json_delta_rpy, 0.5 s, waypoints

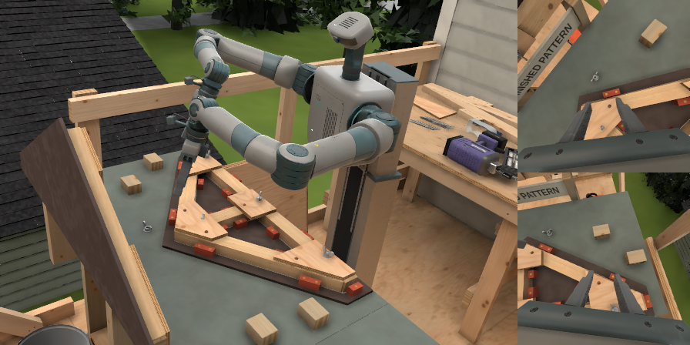R 574 -185 160, 41 4 -91, -10 -99 -9, 48. L 682 92 137, 26 1 -97, -46 -88 -13, 58. Base. Camera 1085 1395 977, -40 -77 -49, -91 41 9

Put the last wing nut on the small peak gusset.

{"right": {"position": {"x": 3.0, "y": 0.1, "z": 1.2}, "rotation": {"roll": 0.2, "pitch": -1.1, "yaw": -0.2}}, "left": {"position": {"x": 89.7, "y": -3.5, "z": -39.9}, "rotation": {"roll": -1.0, "pitch": 12.4, "yaw": 42.5}}, "base": {"forward": 0.1, "left": 0.2, "turn_left": 0.0}}
